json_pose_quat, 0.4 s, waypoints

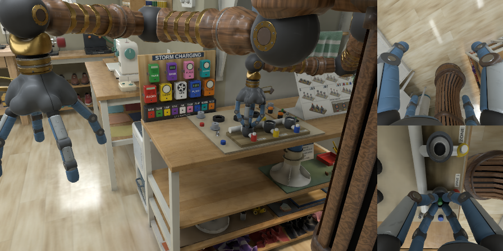R 516 -269 97, 0 0 -100, -43 90 0, 21, tips 0 -20 179, 21 0 179, 0 21 179, -21 0 179. L 376 624 327, -1 0 -100, 100 -1 -1, 195, tips 0 110 179, 110 0 179, 0 -110 179, -110 0 179. Camera -231 768 639, 68 -60 -41, -66 -75 0
{"right": {"position": [0.516, -0.269, 0.097], "rotation": [0.002, -0.219, 0.976, -0.001], "gripper": 0.021, "thumb": [0.000, -0.020, 0.179], "index": [0.021, 0.000, 0.179], "middle": [0.000, 0.021, 0.179], "ring": [-0.021, 0.000, 0.179]}, "left": {"position": [0.376, 0.624, 0.327], "rotation": [0.002, -0.712, -0.703, 0.002], "gripper": 0.195, "thumb": [0.000, 0.110, 0.179], "index": [0.110, 0.000, 0.179], "middle": [0.000, -0.110, 0.179], "ring": [-0.110, 0.000, 0.179]}}

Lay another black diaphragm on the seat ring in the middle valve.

{"right": {"position": [0.515, -0.280, 0.115], "rotation": [0.001, -0.218, 0.976, -0.001], "gripper": 0.023, "thumb": [0.000, -0.022, 0.180], "index": [0.022, 0.000, 0.179], "middle": [0.000, 0.022, 0.179]}}
